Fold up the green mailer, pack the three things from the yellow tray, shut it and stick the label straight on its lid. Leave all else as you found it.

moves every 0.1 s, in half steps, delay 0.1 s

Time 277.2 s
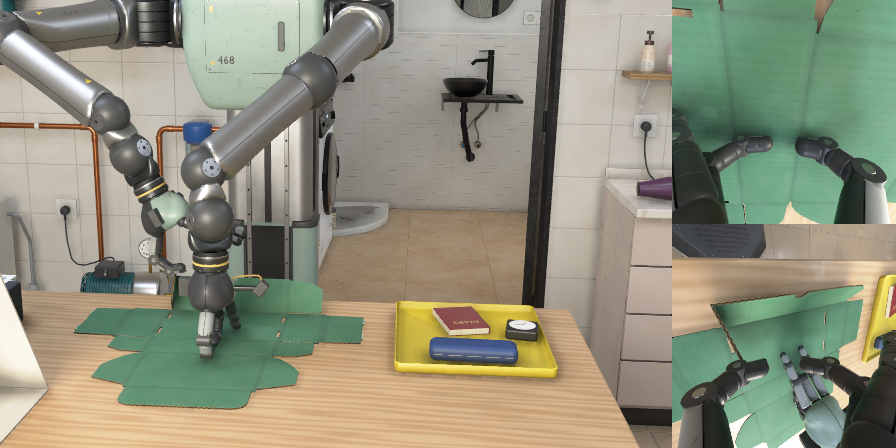C515 R438626646547588495588453493031t500475629i523603629m500524631r477603629e346526679 L452651604499600498494498400022t500520625i523395627m500481626r477395627e490543660

Re502500499
hold
hold
hold
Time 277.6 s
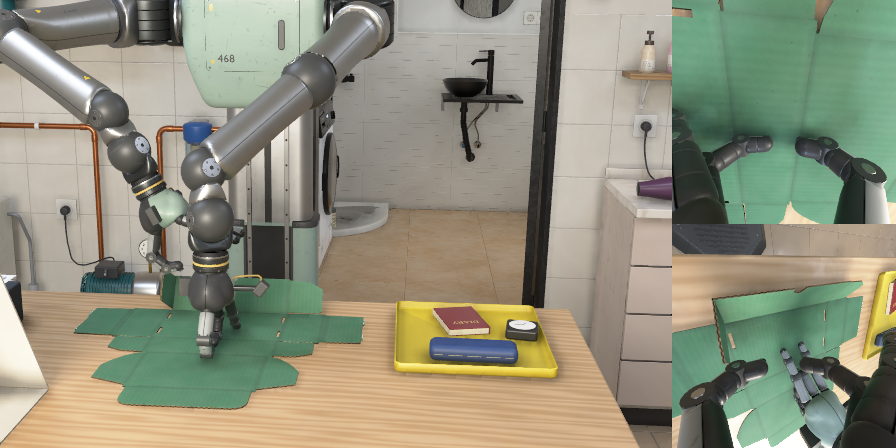C515 R438625645547588496588453492032t500474629i523603629m500524631r477603629e346525679 L452651604499600498494498400022t500520625i523395627m500481626r477395627e490543660

hold
R476502489501502502500 L498500508
R450504477500504504500 L499470510488498500500
R438504471500504504500 L512458511488480500500t500503502r500503503
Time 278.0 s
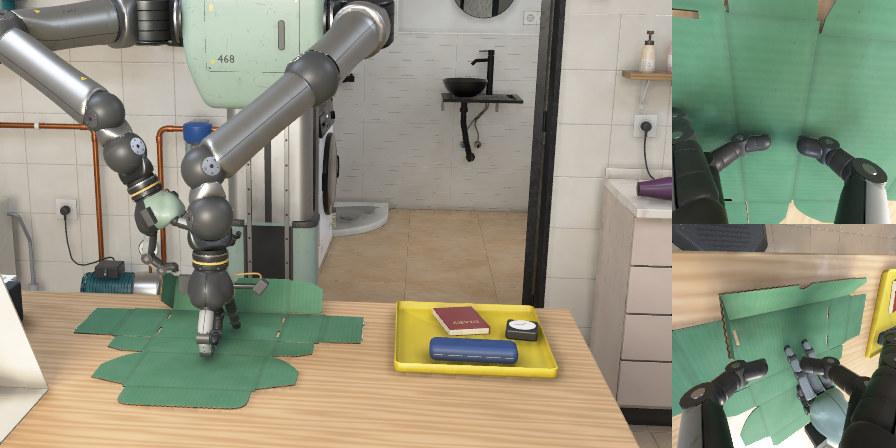C515 R434626643546589496588454491032t500474629i523603629m500524631r477603629e345525680 L452650605500600497494497400027t500523628i523398630m500478629r477397629e491542659

R442502476500504504500e486486511 L527460520493460500500t500502501i500498498r500499500
R443504477500504507500 L539474527494446499500
R447504472500504507500 L545486530496436498500
R455512460502504511500 L547494532499432498500
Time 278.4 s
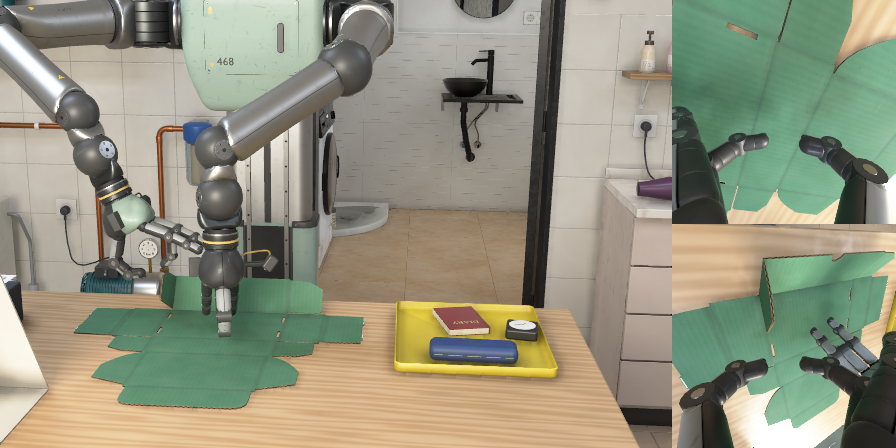C515 R421627637542591494590457488032t500474629i523603629m500524631r477603629e341523683 L458643609502600492526492404031t500525629i523400631m500477630r477398629e506536654

R463520450501502513500 L547498532502432499500i500497497
R478524443501500516500 L547496529500432500500
R487526442502500518500 L546494528499434498500e540510503
R494526442503500519500 L547496529501434497500e533506503
